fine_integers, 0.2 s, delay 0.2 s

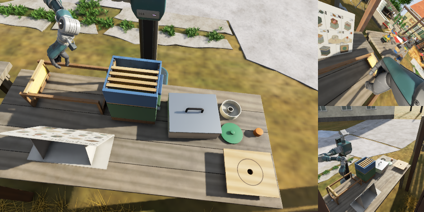R 515 -373 272, 0 0 -100, 51 -86 0, 11, tips 15 29 124, 15 65 126, 6 44 74, -10 40 66, -22 39 59. Base. Camera 1139 140 1052, -50 0 -87, -9 99 5
51454,-37336,27199,-30278,-8379,17,1080,1489,2867,12426,1488,6528,12572,629,4367,7405,-1019,4034,6576,-2174,3943,5918,0,0,0

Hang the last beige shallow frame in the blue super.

51253,-49357,23388,-31244,-3427,46,1073,1417,2831,12432,1466,6502,12567,609,4294,7344,-1025,4035,6495,-2145,3943,5893,-1,-7,0
